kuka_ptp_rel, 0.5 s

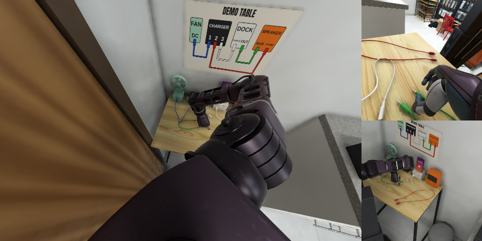R joints 30 68 -72 91 -105 81 60, 255 -411 898, 4 -42 -91, -86 44 -25, 13, tips 14 21 91, 15 57 92, 5 37 63, -8 34 55, -18 33 50. Torso joints 855. Base. Head -42 60. Camera 99 -49 1559, 37 -33 -87, -67 -74 0

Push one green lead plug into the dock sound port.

PTP_REL {A1 24.43, A2 -15.26, A3 -40.18, A4 -24.01, A5 26.44, A6 -1.48, A7 -7.28}
GRIP(13.4)
SET_torso({t1 -1.4})
